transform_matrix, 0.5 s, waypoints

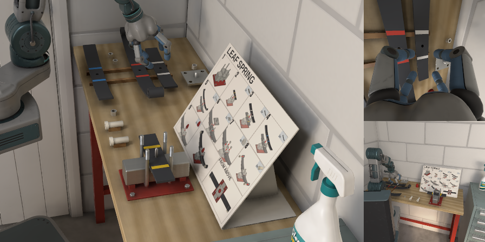R 596 -10 87, 43 -11 -90, 35 -89 28, 68, tips 0 -43 157, 43 0 158, 0 43 158, -42 0 157. Base. Camera -318 -1331 913, 51 65 -56, 80 -59 5
matrix: 0.833 0.353 0.425 0.596 0.435 -0.894 -0.110 -0.010 0.341 0.276 -0.898 0.087; gripper: 0.068; thumb: 0.000 -0.043 0.157; index: 0.043 0.000 0.158; middle: 0.000 0.043 0.158; ring: -0.042 0.000 0.157
base: 0.000 0.000 0.000

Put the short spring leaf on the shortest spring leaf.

matrix: 0.902 0.410 0.138 0.616 0.418 -0.908 -0.036 -0.015 0.111 0.090 -0.990 0.074
